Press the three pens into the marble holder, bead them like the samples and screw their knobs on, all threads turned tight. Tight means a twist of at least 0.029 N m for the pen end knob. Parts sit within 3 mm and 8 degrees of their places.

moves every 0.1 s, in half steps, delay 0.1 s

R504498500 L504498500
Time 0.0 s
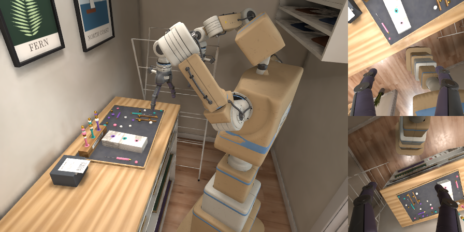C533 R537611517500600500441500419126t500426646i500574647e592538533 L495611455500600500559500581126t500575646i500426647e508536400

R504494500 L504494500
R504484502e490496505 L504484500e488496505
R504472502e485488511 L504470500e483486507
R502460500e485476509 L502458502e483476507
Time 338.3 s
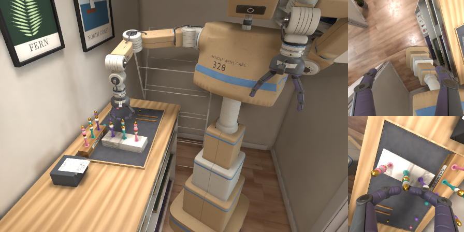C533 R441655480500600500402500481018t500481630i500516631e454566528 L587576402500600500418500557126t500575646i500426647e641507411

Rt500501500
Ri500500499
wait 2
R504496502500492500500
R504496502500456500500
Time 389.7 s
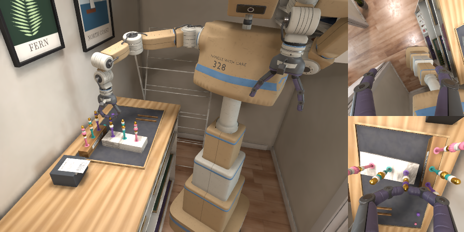C533 R424655484500600500400500507007t500488630i500511631e455567524 L587576401500600500418500557126t500575646i500426647e641506410

R504498504t500518487i500472479
R504496502t500507496i500489494
Rt500499500i500501500
R504496502t500497500i500503500
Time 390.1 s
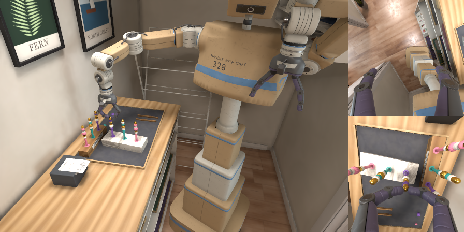C533 R424655484500600499400500507007t500487631i500511631e455567524 L587576402500600500418500557126t500575646i500426647e641507410

Rt500495499i500506500
R504496502500492500500t500494500i500507500
R504496502500454500500t500497500
R504496500500414502500i500502500e501482490
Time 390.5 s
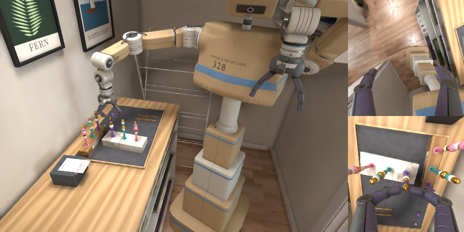C533 R424655484500600500400500500018t500482630i500516631e455567524 L587576402500600500418500557126t500575646i500426647e642506410

R504496502500396502500
R504494502500392500500
R504496502500392500500
R504496502500392500500
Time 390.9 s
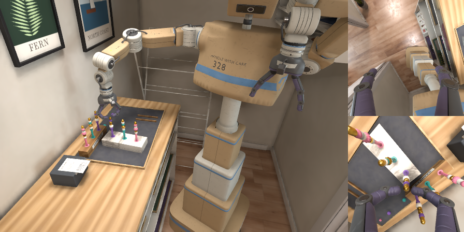C533 R424654484500600500429500430019t500482630i500518631e455563524 L587576402500600500418500557126t500575646i500426647e642506410

R504496502500390500500
R504496502500390500500
R504496500500394500500
R504496502500394500500
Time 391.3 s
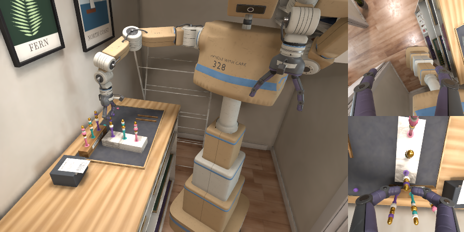C533 R424655484500600500503500400019t500482630i500518631e455560523 L587576402500600500418500557126t500575646i500426647e641506410

R504496502500390500500
R504498502500392500500e501502492
R504496502498390500500 Le496500500
R504496502498390500500e502504496
